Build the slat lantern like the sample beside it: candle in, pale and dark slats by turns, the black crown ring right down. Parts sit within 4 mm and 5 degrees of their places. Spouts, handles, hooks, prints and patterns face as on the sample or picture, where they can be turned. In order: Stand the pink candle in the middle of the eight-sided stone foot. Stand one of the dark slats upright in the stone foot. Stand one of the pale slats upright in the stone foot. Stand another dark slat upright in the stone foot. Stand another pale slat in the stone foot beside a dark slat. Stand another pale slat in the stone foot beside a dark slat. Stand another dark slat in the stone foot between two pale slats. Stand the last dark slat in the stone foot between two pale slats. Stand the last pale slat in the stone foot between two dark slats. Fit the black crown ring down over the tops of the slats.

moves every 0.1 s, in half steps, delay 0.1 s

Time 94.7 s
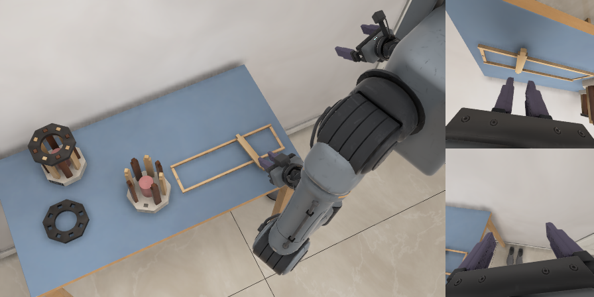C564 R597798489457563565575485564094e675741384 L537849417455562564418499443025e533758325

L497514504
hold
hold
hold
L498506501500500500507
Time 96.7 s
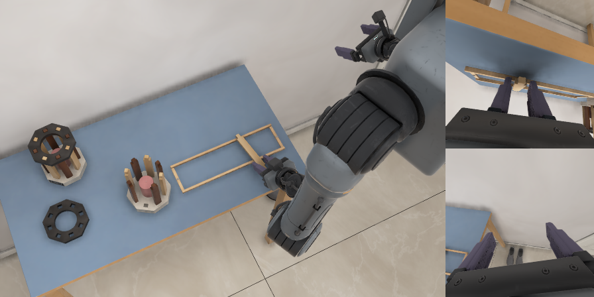C564 R597798489457562565575485564094e675741384 L534864421455562564418500442032e541763336

hold
hold
hold
hold
L500494500e489498501
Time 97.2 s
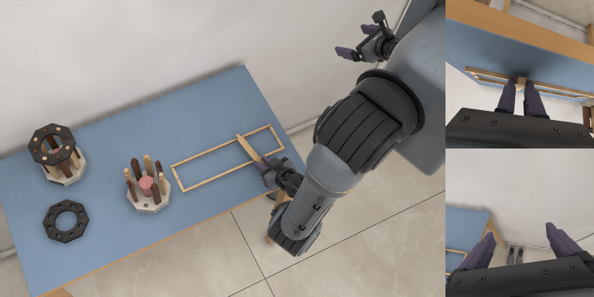C564 R597798489457562565575485564094e675741384 L534864421455562564418500442020e541763336

L500482500
L495464498499502503500
L493440495496504504500
L478430487487514513500
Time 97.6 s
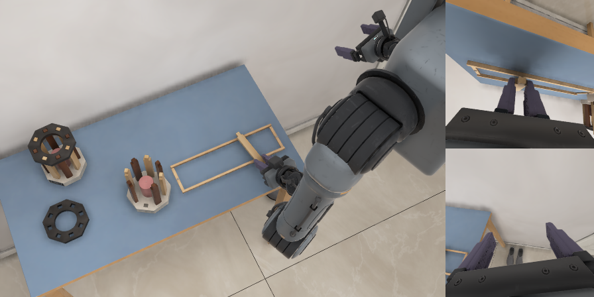C564 R597798489457562565575485564094e675741385 L534859421455562564418499443020e537762334

L456434475474528529500
L442444469466536540500
L440454465464538543500e427462481
L440458465464540543500
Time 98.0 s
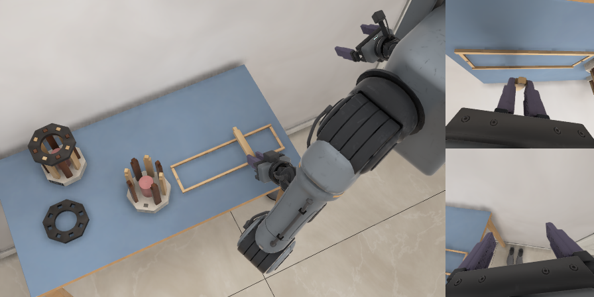C564 R597798489457562565575485564094e675741385 L526845416454565561412474461020e523755325

L440460465463542541500
L439462464462542540500
L439464464464544539500
L440466465465546538500
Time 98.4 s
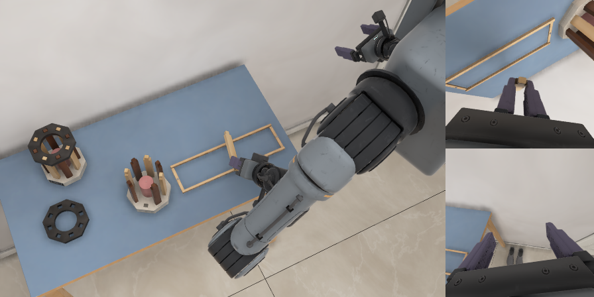C564 R597798489457562565575485564094e675741385 L512836408452567556419441501020e509745320

L440468465467546537500
L441470467467548537500
L443474468466550535500e454436481
L443476466468552534500
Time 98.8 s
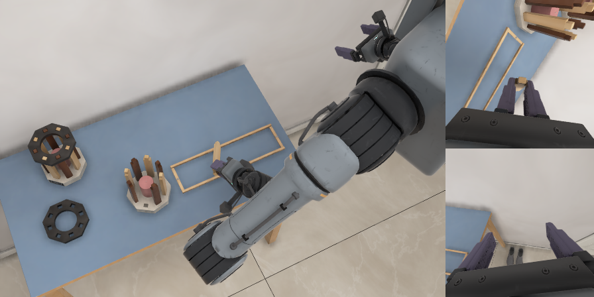C564 R597798489457562565575485564094e675741385 L499829401453568556447427543020e498732314

L441478467472552532500
L443480466473554531500
L443482468473556531500
L445484467475556531500
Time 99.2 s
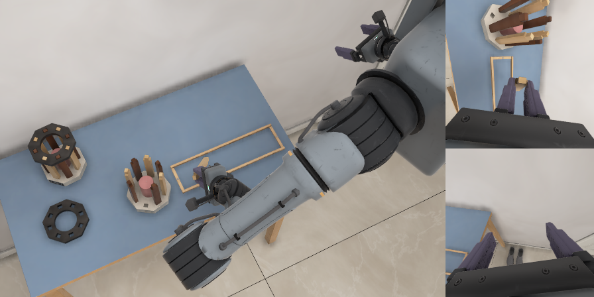C564 R597798489457562565575485564094e675741385 L486824393458570558489433573020e490718309

L446488469479556529500
L446490469480558528500
L446490469481560530500
L447494466483560529500
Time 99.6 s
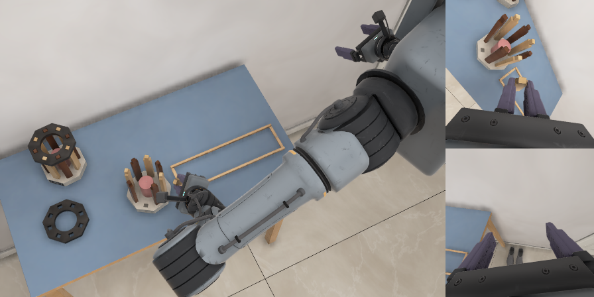C564 R597798489457562565575485564094e675741385 L474821386468572562538449578020e488707304

L448496468485560528500
L448498468487562527500
L448500468489562528500
L451502469493564526500
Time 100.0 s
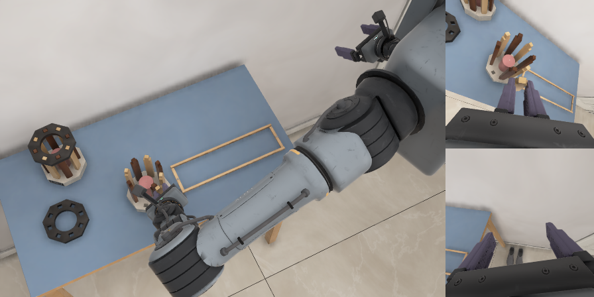C564 R597798489457562565575485564094e675741385 L463820379483574565579471554020e487701302

L451504469492564524500
L453508479492562524500e482506531
L457518495494560523500e479516547
L468526521496546518500e479526556
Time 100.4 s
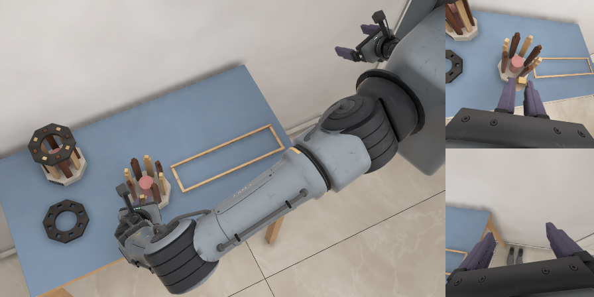C564 R597798489457562565575485564094e675741384 L452821373500576565599490512020e485701306

L488532547496526511500
L500530554498510505500
L505522540499502503500
L503512519
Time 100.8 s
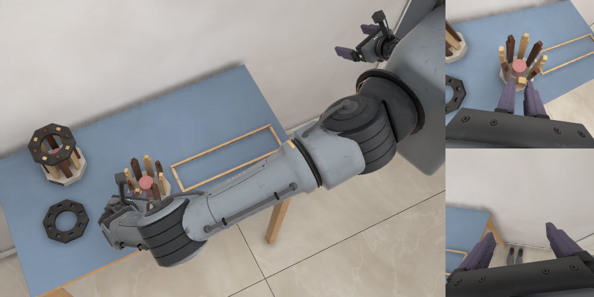C564 R597798489457562565575485564094e675741384 L448827381508578562599499488020e481707318

L499504507
hold
hold
hold
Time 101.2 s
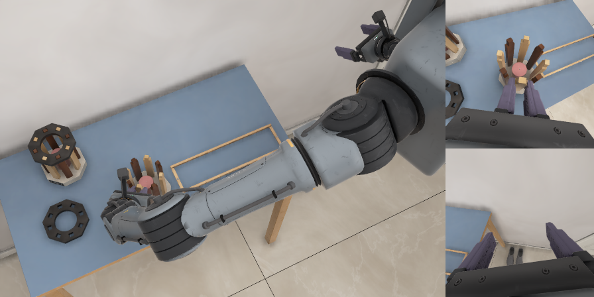C564 R597798489457562565575485564094e675741384 L448829384507578562599500488020e481709320

L501506502
L500512504
L500516504
L501518502
L500520500
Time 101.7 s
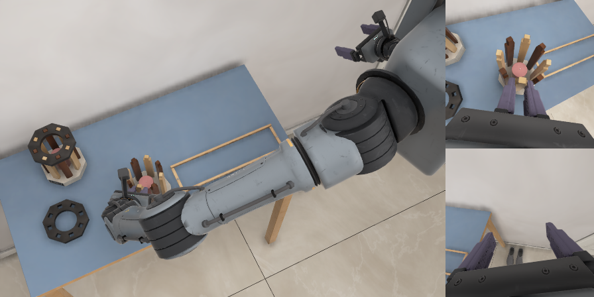C564 R597798489457562565575485564094e675741384 L448831384507578562599500488020e481711321

L500518500
L500516500
L500512500
L500506500
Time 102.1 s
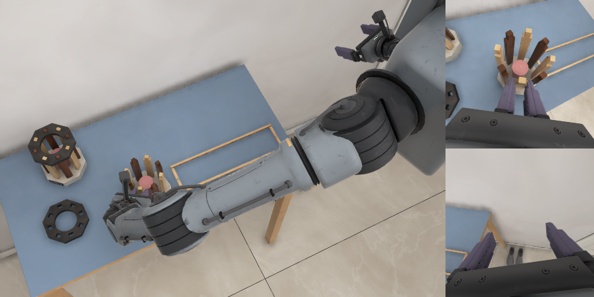C564 R597798489457562565575485564094e675741384 L448835384508578562599500488020e482714323

hold
hold
L502504499498500501510
L502504499498500501506
hold
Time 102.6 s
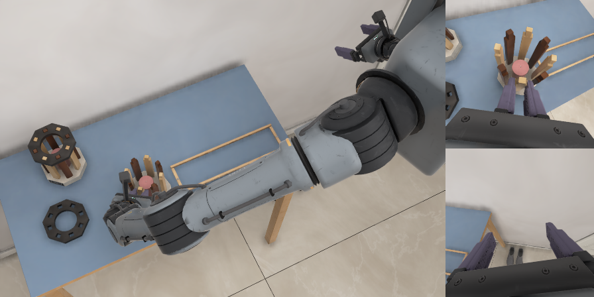C564 R597798489457562565575485564094e675741384 L448836384507578562599500488020e482715324

hold
hold
hold
L499498498
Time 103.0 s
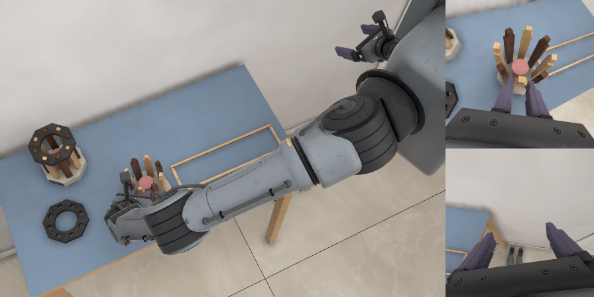C564 R597798489457562565575485564094e675741384 L448836384507578562599500488026e482715324

L498490492
L496480484
L494462470
L490444458502498499500
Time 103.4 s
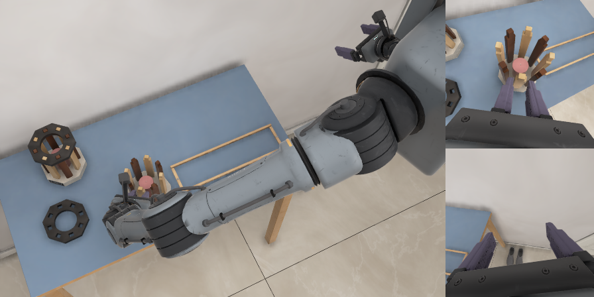C564 R597798489457562565575485564094e675741384 L448833382507578562599500488026e482713322

L469432453504484500500
L447428457506468499500
L425436471509452500500
L407448484513438503500
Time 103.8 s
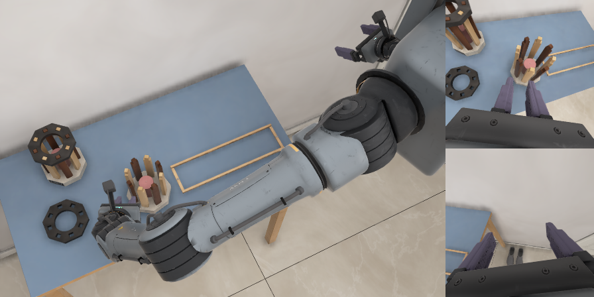C564 R597798489457562565575485564094e675741385 L439818372496576565600500506026e483702310

L400456488513432504500
L397460487513432504500
L398462485512432505500
L399466482511432508500
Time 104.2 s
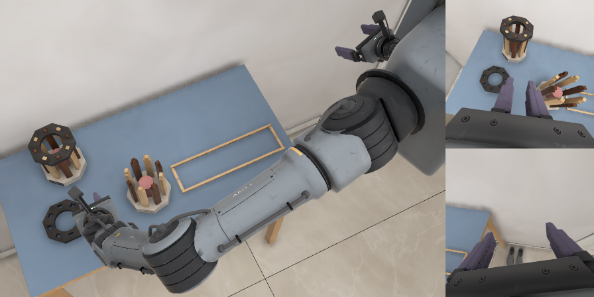C564 R597798489457562565575485564094e675741385 L417808369462569561584500554026e485700305

L399470482508432512500
L405474481505434511500
L418478484505442509500e485512532
L432486485505452509500
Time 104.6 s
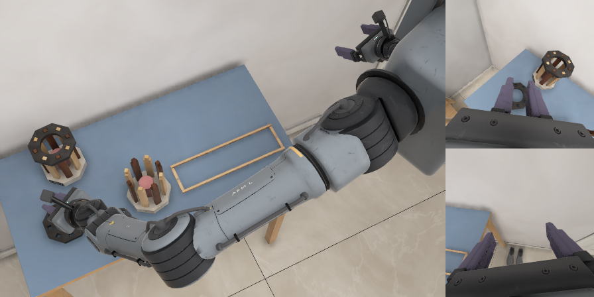C564 R597798489457562565575485564094e675741384 L395802365431562538548500588026e484701307

L458502492501472506500
L483518497499488503500
L494514501
hold
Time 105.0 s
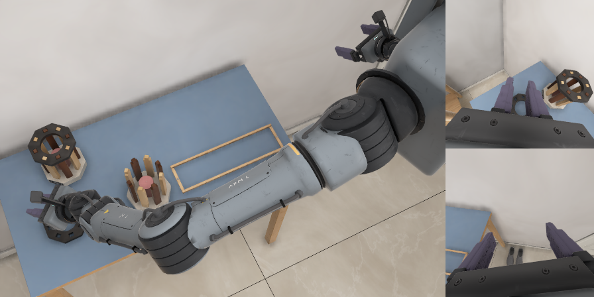C564 R597798489457562565575485564094e675741384 L388803363423559525531500595026e482705314

L499500498
hold
hold
hold
R500502500 L500504500
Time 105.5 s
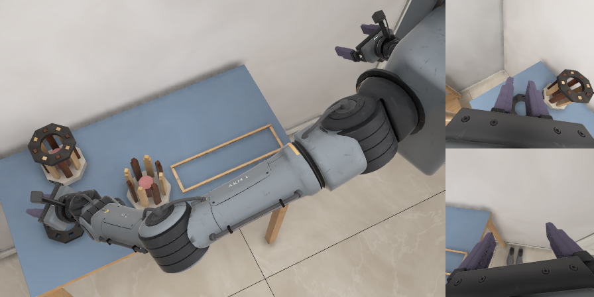C564 R597798489457562565575485564094e675741385 L387803363423559525531500595026e482706314

R500512500e500512500 L500512500e500512500
R500524500e500526500 L501524502e499524498
R500536500e500538500 L501536502e499536498
R500544500e500542500 L500544500e501544502
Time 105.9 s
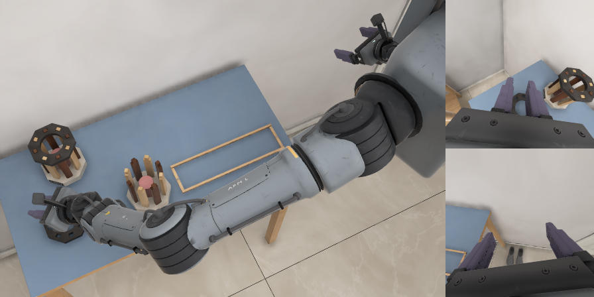C564 R597802489457562565575485564094e675744385 L388807363423559525531500595026e482708315

R500554500e499544503 L500554500e501550506
R500550500e499542503 L500550500e500546504
R500540500e500540500 L500542500e500540500
R500538500e500540500 L499538498e499538498
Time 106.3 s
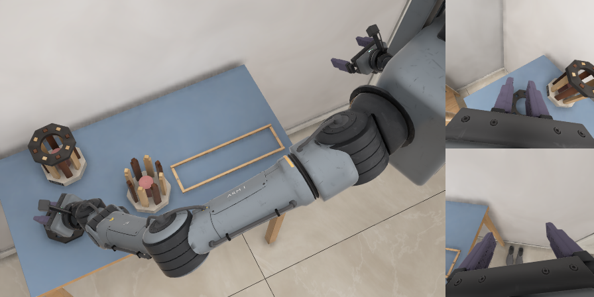C564 R597813489457562565575485564094e675753385 L388818364423559525531500595026e482719316

R500540500e500540500 L502540499e499540498
R500540500e500540500 L500542500e500540500
R500540500e500540500 L500540500e500540500
R500540500e500540500 L500538500e501540497
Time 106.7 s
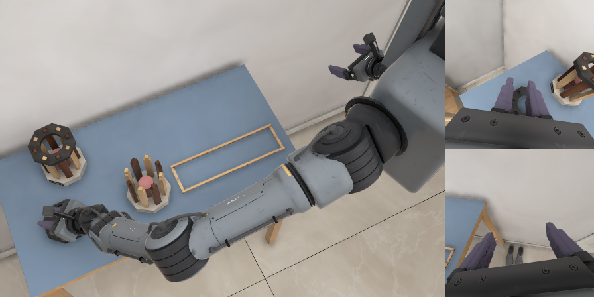C564 R597822489457562565575485564094e675762385 L387827363423559525531500595026e482728316

R500538500e500540500 L500538500e501538497
R500538500e500540500 L500540500e500538500
R500538500e500540500 L500540500e500540500
R500540500e500540500 L500540500e500540500
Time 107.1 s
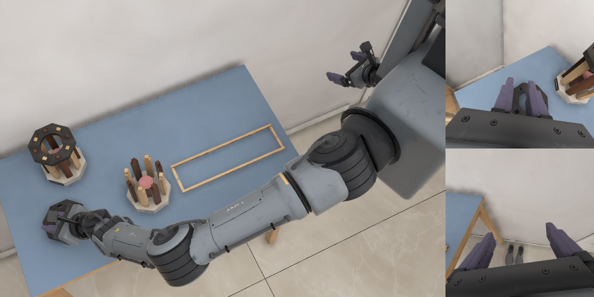C564 R597831489457562565575485564094e675771385 L387836363423559525531500595026e482737315

R500538500e499540498 L500536500e501538497
R500528500e501538497 L500528500e501530493
R500514500e501524497 L500516500e499518494
hold
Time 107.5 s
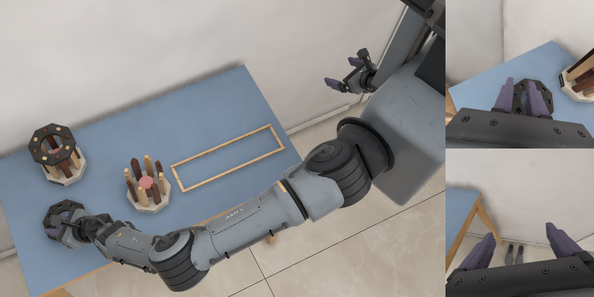C564 R597838489457562565575485564094e675780385 L388843363423559525531500595026e482745315

hold
hold
hold
hold
R500502500 L498512501500500500523
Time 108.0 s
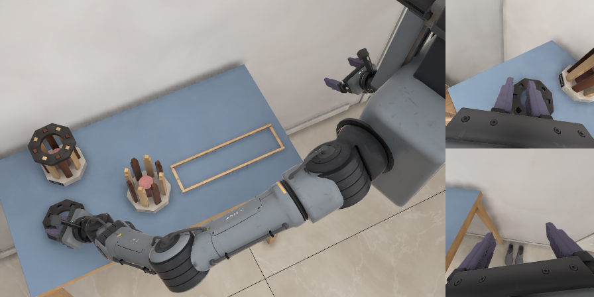C564 R597838489457562565575485564094e675781384 L388843363423559525531500595026e482745314

L496522500
L496532502
L495538503
L495540503
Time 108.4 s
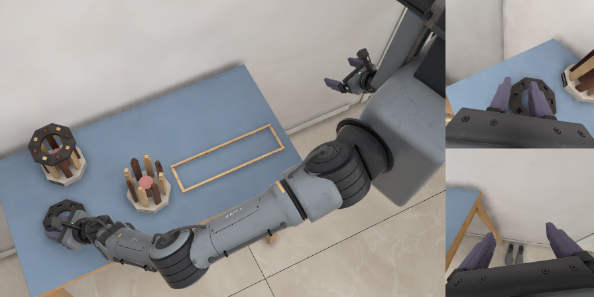C564 R597838489457562565575485564094e675781384 L387847363423559525531500595041e482749317

L493540504
L494540501
L493540504
L493540504
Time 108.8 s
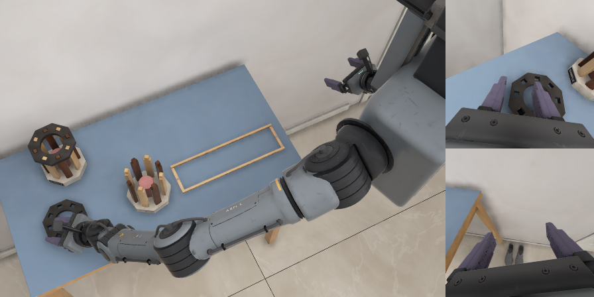C564 R597838489457562565575485564094e675781384 L385856364423559525531500595049e483757325

L493536504
L496528500
L496520500
L497510499
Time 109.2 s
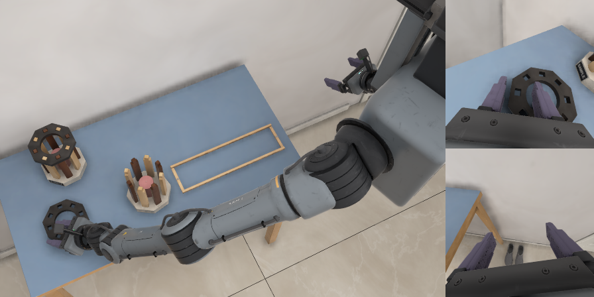C564 R597838489457562565575485564094e675781384 L384864365423559525531500595049e486766333

hold
hold
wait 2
L501500502500500500460
L500500500500500500460
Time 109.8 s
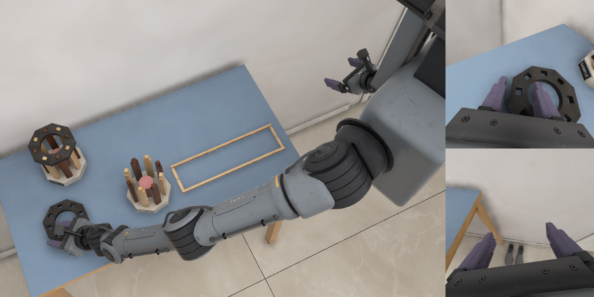C564 R597838489457562565575485564094e675781384 L384865365423559525531500595049e487768335

L500500500500500500460
hold
hold
L500500500500500500467
hold
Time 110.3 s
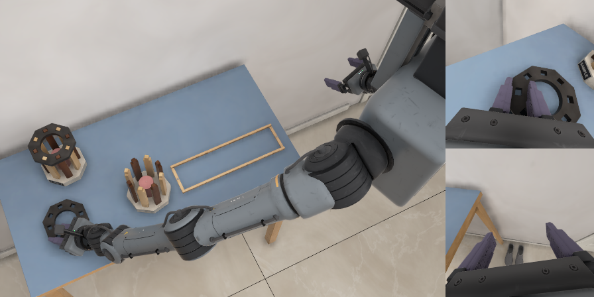C564 R597838489457562565575485564094e675781384 L384865365423559525531500595029e486768335

hold
L500494500
L500484500
L500466500
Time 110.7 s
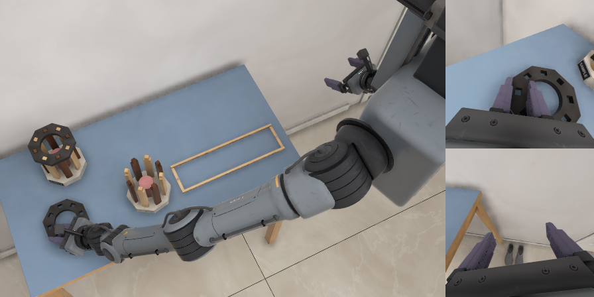C564 R597838489457562565575485564094e675781384 L384864365423559525531500595029e486767335

L502444499
L511424504
L528410511500498500500
L548408516500496500500
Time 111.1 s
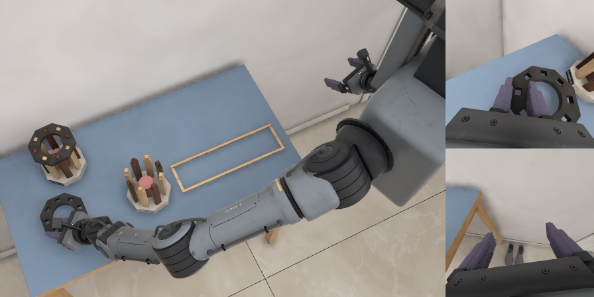C564 R597838489457562565575485564094e675781385 L386851365423559524531501595029e482755323

L565412523502494499500
L574416527502494499500
L581418531500492500500
L588426532500492500500
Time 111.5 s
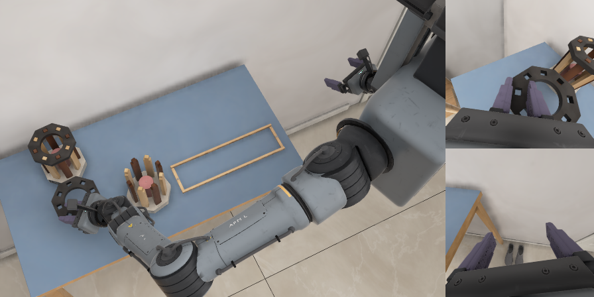C564 R597838489457562565575485564094e675781385 L401831370422559521526500597029e483739307

L591434534502492499500
L596444534500492500500
L601454536500490500500
L607470538500490500500
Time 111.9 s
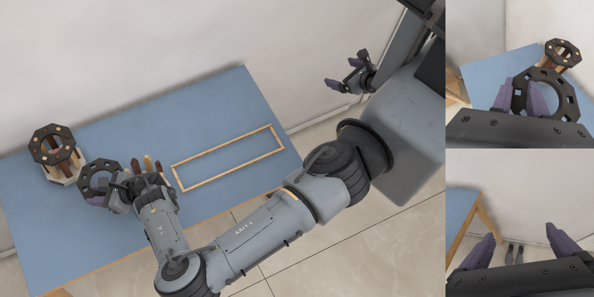C564 R597838489457562565575485564094e675781385 L421817377421559516520500598029e487731300

L607486538500490500500
L592506532500492500500
L565528523500494500500e484526535
L536538513
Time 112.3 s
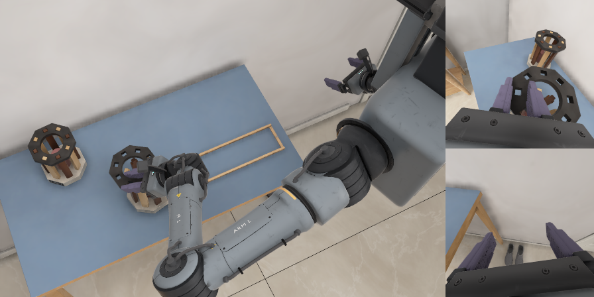C564 R597838489457562565575485564094e675781384 L443816384420559511513500599029e486733302

L513532507502498499500
L503522501
hold
L500502500
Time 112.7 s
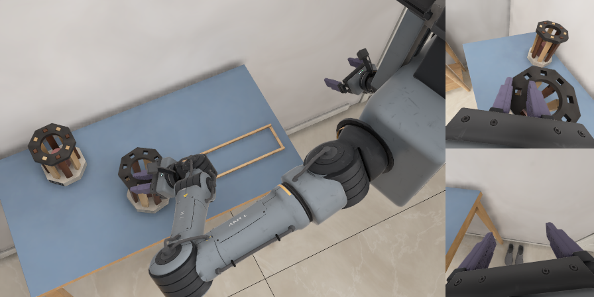C564 R597838489457562565575485564094e675781384 L446821386420559510512500599029e483736307

hold
hold
L498506501
L498514501
L500516500
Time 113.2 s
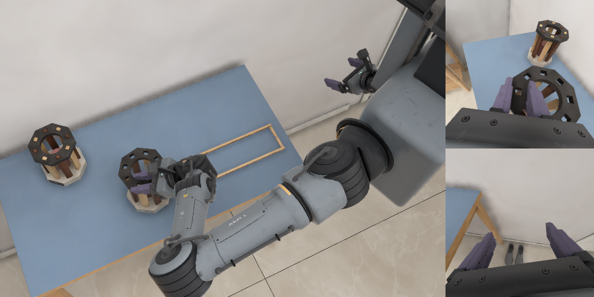C564 R597838489457562565575485564094e675781384 L446822386420560510512500599029e483737307

L500518500
L499518503
L499518503
L500516500
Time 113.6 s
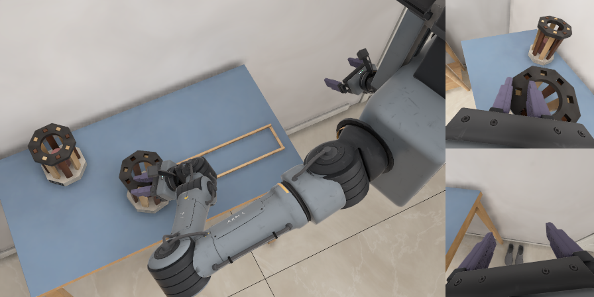C564 R597838489457562565575485564094e675781384 L445826386420559510512500599029e482739309

L502514499
L502508499
hold
hold
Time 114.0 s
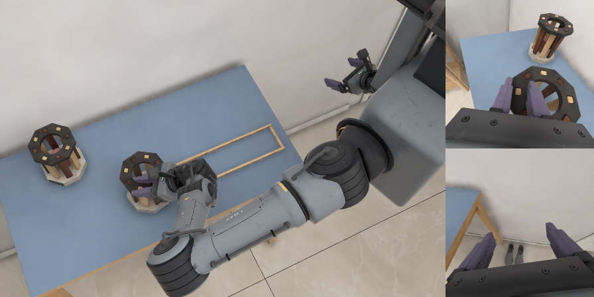C564 R597838489457562565575485564094e675781384 L445829386420559510512500599029e482740311

L502504499498500501540
L502504499498500501540
L502504499500500500540
L501504497500500500540
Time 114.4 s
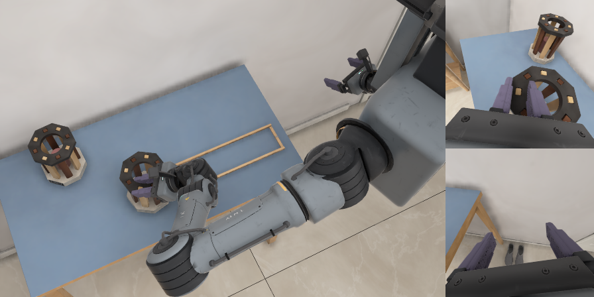C564 R597838489457562565575485564094e675781384 L445829386420559510512500599029e482740311

L502504499499500498540
L500500500500500500540
L500500500500500500539
L498500501
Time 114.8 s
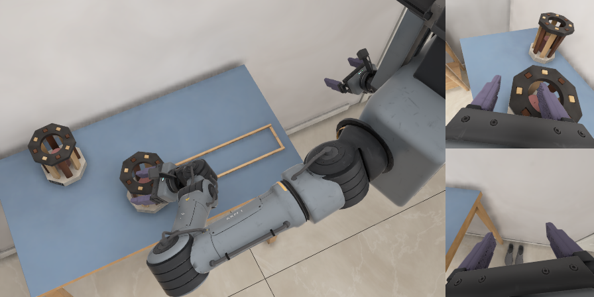C564 R597838489457562565575485564094e675781384 L446829386420559510512500599069e482740311

hold
hold
hold
hold
L502494499
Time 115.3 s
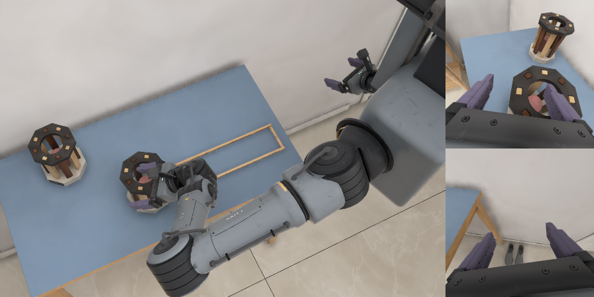C564 R597838489457562565575485564094e675781384 L445829386420559510512500599094e482740311

L504484500
L508466498
L513446495
L514428484
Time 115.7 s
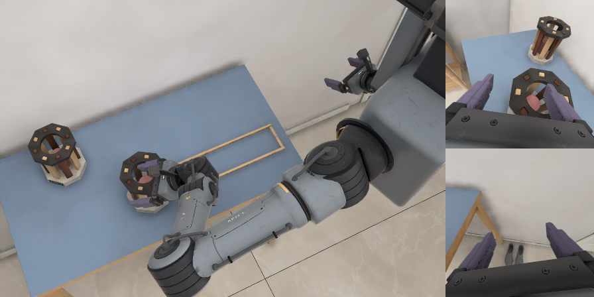C564 R597838489457562565575485564094e675781384 L447824386420559510512500599094e482738309

L511422468
L502426452
L496438444
L494454449
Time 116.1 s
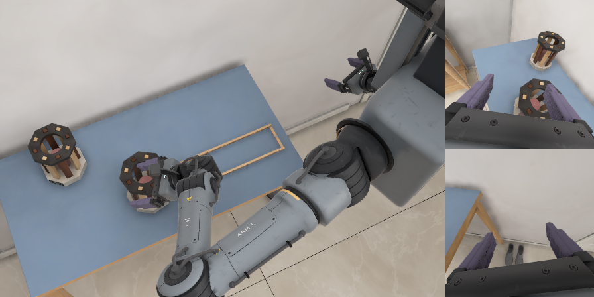C564 R597838489457562565575485564094e675781385 L448807378420559510512500599094e488728297

L496472466
L497486481
hold
hold
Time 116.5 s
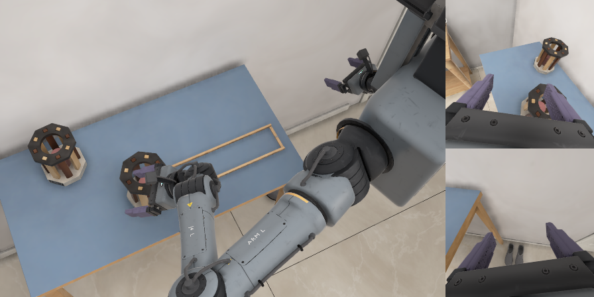C564 R597838489457562565575485564094e675781385 L448802371420559510512500599094e494721290

hold
hold
hold
hold
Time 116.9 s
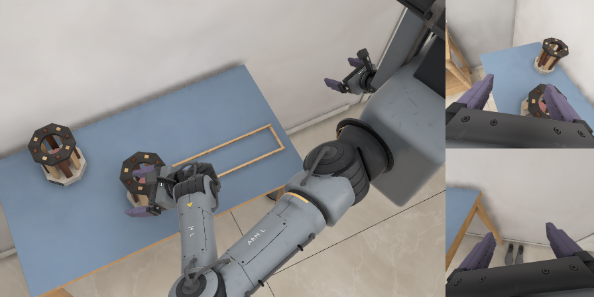C564 R597838489457562565575485564094e675781384 L448802371420559510512500599094e494721290

hold
hold
hold
hold
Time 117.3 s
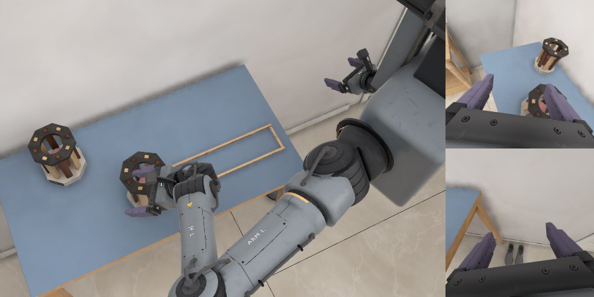C564 R597838489457562565575485564094e675781384 L448802371420559510512500599094e494721290

done
